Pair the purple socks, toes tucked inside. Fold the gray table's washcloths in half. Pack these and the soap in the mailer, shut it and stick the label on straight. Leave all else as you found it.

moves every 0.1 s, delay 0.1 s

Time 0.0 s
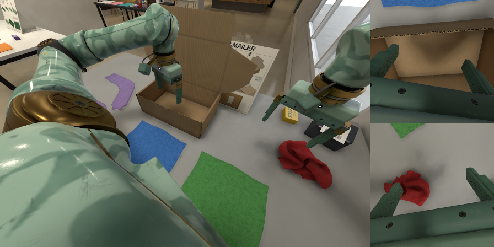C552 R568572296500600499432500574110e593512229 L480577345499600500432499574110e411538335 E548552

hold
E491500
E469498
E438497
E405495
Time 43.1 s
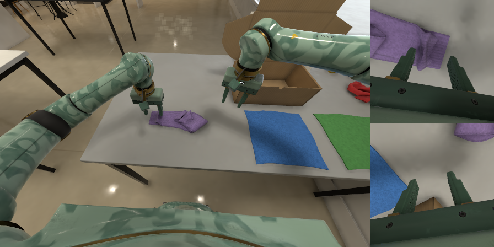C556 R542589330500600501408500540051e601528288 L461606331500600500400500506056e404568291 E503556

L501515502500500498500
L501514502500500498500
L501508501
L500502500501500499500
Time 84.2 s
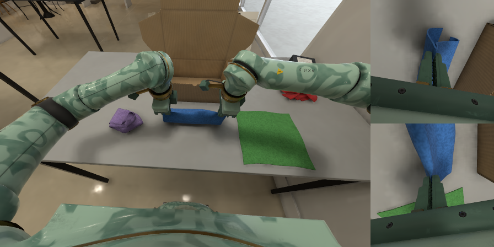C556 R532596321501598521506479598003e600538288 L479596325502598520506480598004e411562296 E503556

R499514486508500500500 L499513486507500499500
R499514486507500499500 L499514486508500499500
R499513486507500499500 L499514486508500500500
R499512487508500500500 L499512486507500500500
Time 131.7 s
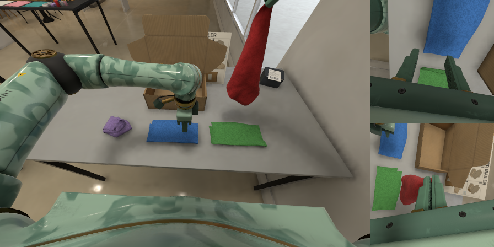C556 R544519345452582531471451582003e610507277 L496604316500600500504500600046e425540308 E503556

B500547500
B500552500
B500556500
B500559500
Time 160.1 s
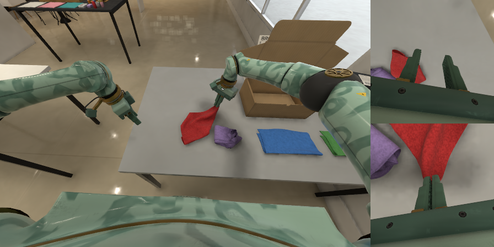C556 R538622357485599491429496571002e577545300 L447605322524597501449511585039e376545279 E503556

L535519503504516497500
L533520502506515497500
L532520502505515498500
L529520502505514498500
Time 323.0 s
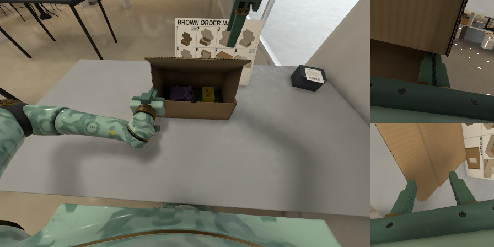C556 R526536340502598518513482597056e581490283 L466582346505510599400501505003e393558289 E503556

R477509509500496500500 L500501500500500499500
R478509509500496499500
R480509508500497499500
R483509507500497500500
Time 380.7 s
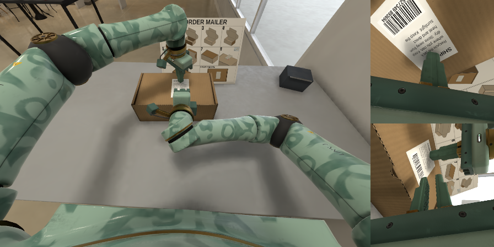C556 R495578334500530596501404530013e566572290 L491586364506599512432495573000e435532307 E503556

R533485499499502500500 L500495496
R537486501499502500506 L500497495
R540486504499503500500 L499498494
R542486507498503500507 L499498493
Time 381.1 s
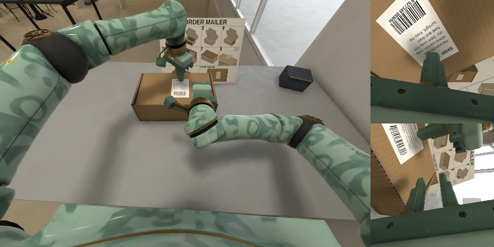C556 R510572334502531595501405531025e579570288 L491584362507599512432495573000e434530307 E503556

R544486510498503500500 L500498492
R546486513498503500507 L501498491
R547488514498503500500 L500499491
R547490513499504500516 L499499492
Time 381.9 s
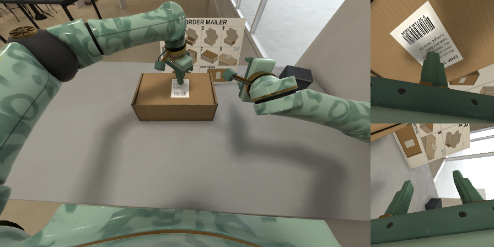C556 R550563344511536592505407536072e613553274 L491584356507599513432495573000e429529306 E503556

R542495508499502500500 L499501496
R540497507498502500513 L499502497
R537498506498502500500 L500502498
R535498505499502500509 L500501498
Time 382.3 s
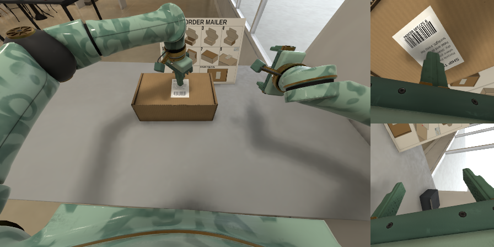C556 R569561348514539591506408538101e624546262 L490584355506599513432495573000e428530306 E503556

R530498504499502500500 L500501498
R525499504499502500500
R514499502
hold
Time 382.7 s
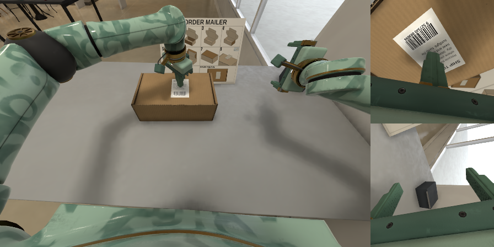C556 R583561351517540590508409540110e628543254 L491585355506599512432495573000e428530306 E503556

hold
hold
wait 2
L500500499
L500501499
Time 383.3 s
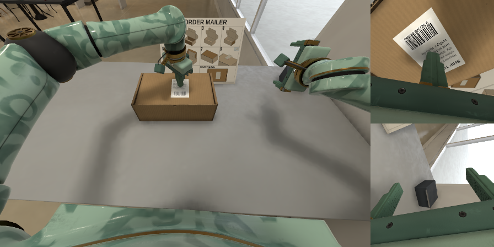C556 R584561351517540590508409540110e629543253 L491585355507599512432495573000e428530306 E503556

L500502500
L500502500
L500501499
L500501499
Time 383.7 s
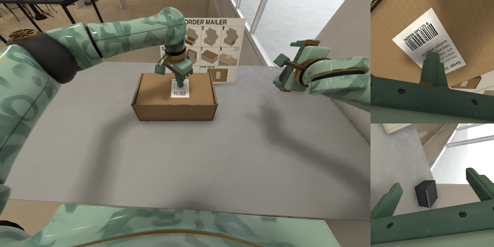C556 R584561351517540590508409540110e629543253 L491586355507599512432495573000e428530306 E503556

L499502499
hold
L500501500
L500502500
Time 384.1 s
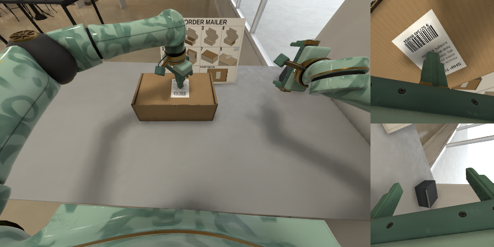C556 R584561351517540590508409540110e629543253 L491587354507599512432495573000e428531306 E503556

hold
L500501499
L500502499500501500500
hold
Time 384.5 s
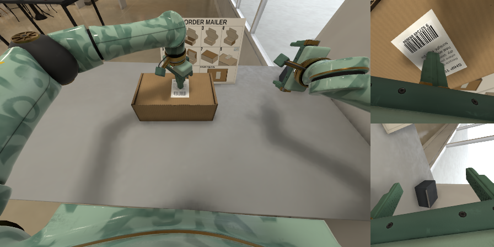C556 R584561351517540590508409540110e629543253 L491588355507599512432495573000e428531306 E503556

L500503499
R500500500 L500504499
L499505499
L500500500
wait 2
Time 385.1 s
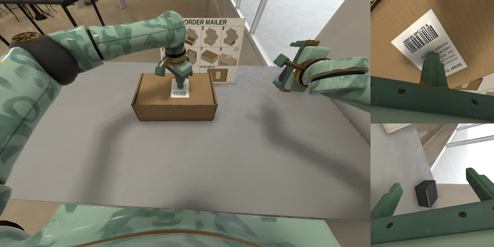C556 R584561351517541590508409540110e629543253 L491588355507599512433495574000e428531306 E503556

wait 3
L499500499
hold
hold
L500500499
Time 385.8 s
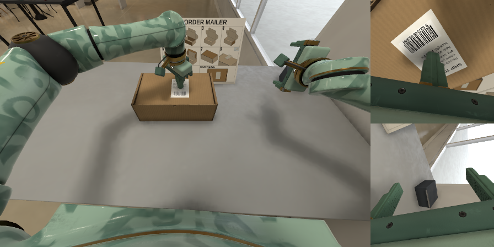C556 R584561351517540590508409540110e629543253 L491588354507599512433495574000e428531306 E503556

hold
hold
L500501500
hold
L500502500
hold
L500503500
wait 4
L500496498
L499493496
L499493492
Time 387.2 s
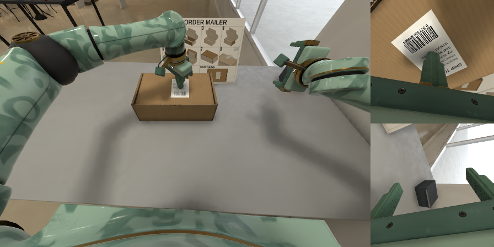C556 R584561351517541590508409540110e629543253 L491587354506599512433495574000e428531306 E503556

L500496487
L500498485
L500499484
L500502487
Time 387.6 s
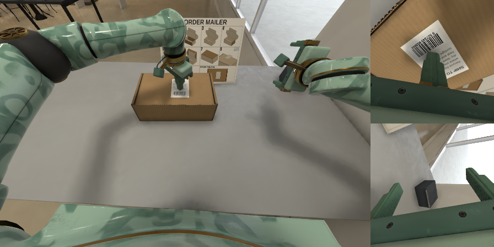C556 R584561351517540590508409540110e629543253 L491586349507599513433495574000e425530306 E503556

L500506491
L500505495
hold
hold
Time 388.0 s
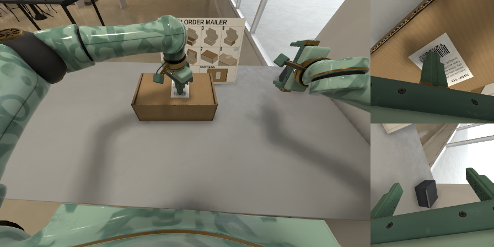C556 R584561351517540590508409540110e629543253 L491587345507599512433495574000e423530305 E503556

hold
L500501499
L500502499
L500502499
L500502499
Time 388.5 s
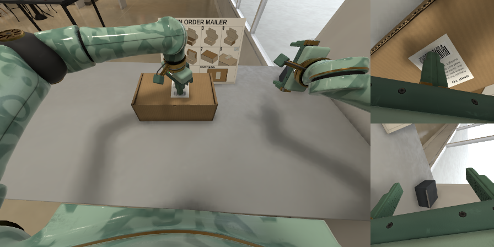C556 R584561351517540590508409540110e629543253 L491588345507599512433495574000e423530305 E503556

L500502499
L500499500
hold
hold
L500500499
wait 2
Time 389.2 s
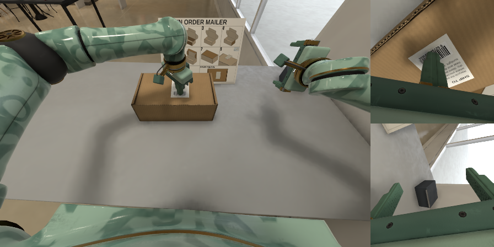C556 R584561351517540590508409540110e629543253 L491588345507599512433495574000e423530305 E503556

hold
hold
L499501500
L500502500
hold
hold
L500503500
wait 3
L500495502
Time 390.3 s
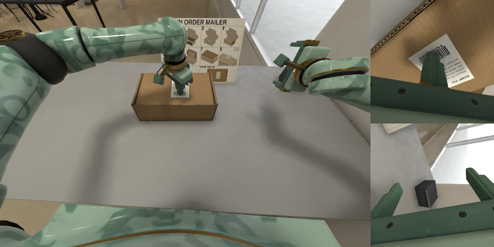C556 R584561351517540590508409540110e629543254 L491588345507599512433495574000e423531306 E503556

L499491504
L499491507500499500500
L499494510
L500495516
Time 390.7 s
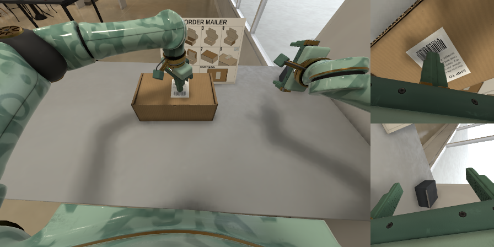C556 R584561351517540590508409540110e629543253 L490585348506599512432495573000e424529306 E503556

L500497520
L499498522
L499498523
L500499521
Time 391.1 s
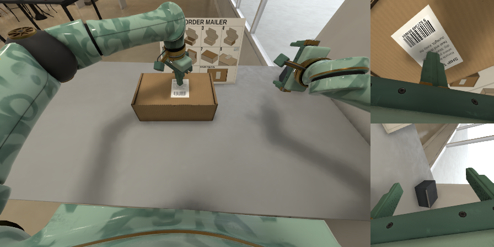C556 R584561351517540590508409540110e629543253 L490584357506599511432496573000e429530306 E503556

L501501518
L501504514
L500507509
L500505505
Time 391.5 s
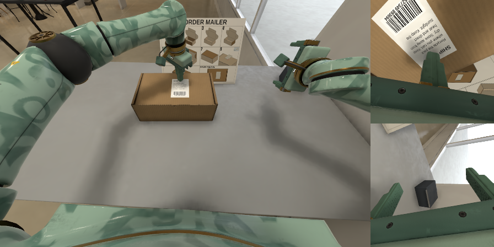C556 R584561351517540590508409540110e629543253 L490585364506599511432496573000e435531307 E503556

hold
hold
hold
hold
L500501499
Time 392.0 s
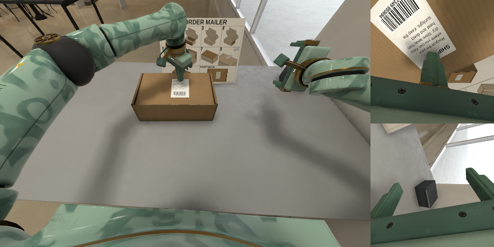C556 R584561351517540590508409540110e629543253 L490586365506599512432495573000e437532307 E503556

L500502499
L500502499
L500502499500501500500
L500503499
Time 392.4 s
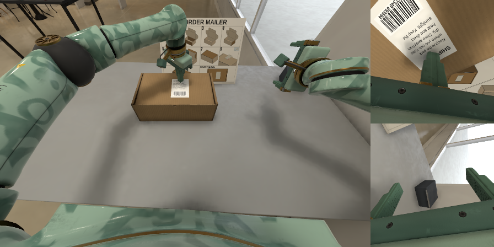C556 R584561351517540590508409540110e629543253 L490587365506599512432495573000e436533307 E503556

L499504499
L500499500
hold
hold
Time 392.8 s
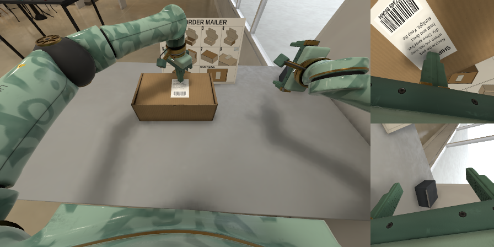C556 R584561351517541590508409540110e629543253 L490587365506599512433495574000e437533307 E503556

L499500499
hold
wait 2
L500501500
L500502500
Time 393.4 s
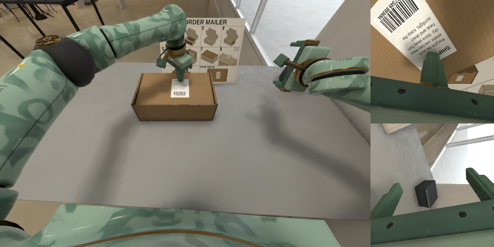C556 R584561351517540590508409540110e629543253 L490587365506599512433496574000e436533307 E503556

hold
hold
L500503500
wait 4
L499490499
L498481498501500500507
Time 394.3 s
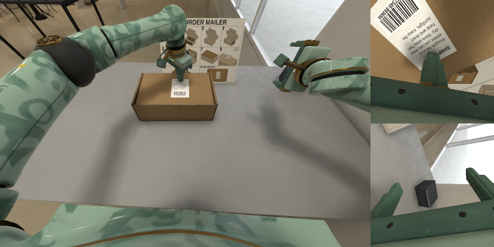C556 R584561351517540590508409540110e629543254 L490587365506599512433495574000e437533307 E503556

L496475497501499499500
L492475495500498499513
L486475494501496500500
L478477493501495500514
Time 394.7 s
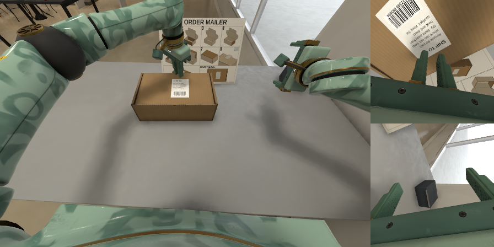C556 R584561351517540590508409540110e629543253 L488578364507599513432495573017e433528307 E503556

L468478491501494500500
L461479490500494500516
L456481489500493500500
L454483488501493500513
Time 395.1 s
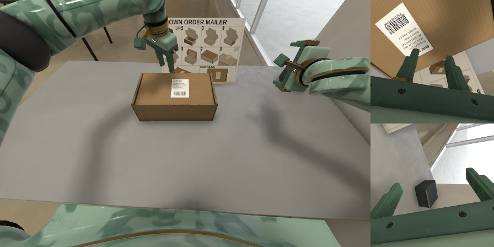C556 R584561351517540590508409540110e629543253 L475568360506599515426494566047e419522304 E503556

L455484488500493500500
L457485489500493500512
L458486490500493500500
L458487490500493500512
